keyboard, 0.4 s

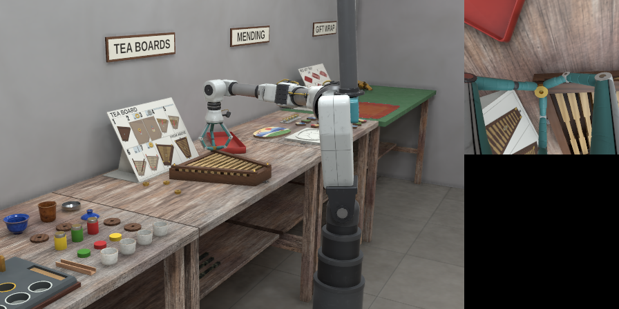R -74 654 2418, 1 100 0, 18 0 -98, 18, tips 0 -15 165, 14 2 165, -13 10 166. Base. Camera 687, 0 26 97, 100 -1 0

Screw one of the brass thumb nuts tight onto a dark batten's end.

> a1 r1 s1 x15 thumb 0 2 -1 index -4 -1 -3 middle 3 -3 -4
